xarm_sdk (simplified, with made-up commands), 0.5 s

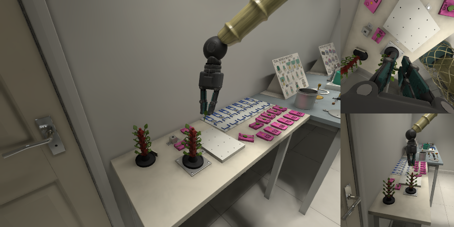R 783 12 211, -10 25 -96, -93 -37 0, 17. Camera 400 473 506, 72 -52 -46, -61 -79 -7
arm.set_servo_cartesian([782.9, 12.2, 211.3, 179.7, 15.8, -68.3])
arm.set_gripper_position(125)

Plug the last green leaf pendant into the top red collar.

arm.set_servo_cartesian([773.6, 43.8, 196.3, 179.9, 19.6, -92.3])
arm.set_gripper_position(0)
